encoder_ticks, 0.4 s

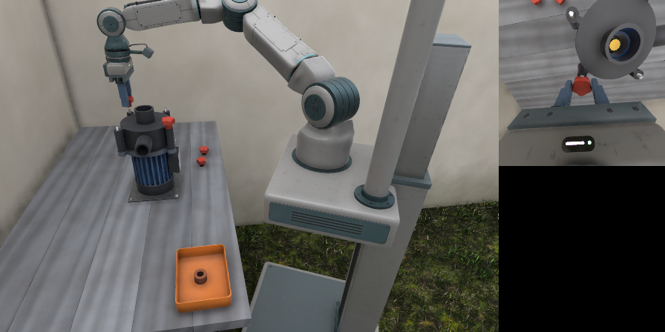R joints 34 59 69 74 -54 81 -171, 668 1 1042, 0 0 -100, -38 92 0, 36. Torso joints 561. Base. Camera 32 814 1401, 24 -82 -52, -96 -29 2
2434,2716,2834,2894,1436,2972,101,36,561,0,0,2048

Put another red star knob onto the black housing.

2433,2728,2823,2905,1428,2952,108,26,561,0,0,2048
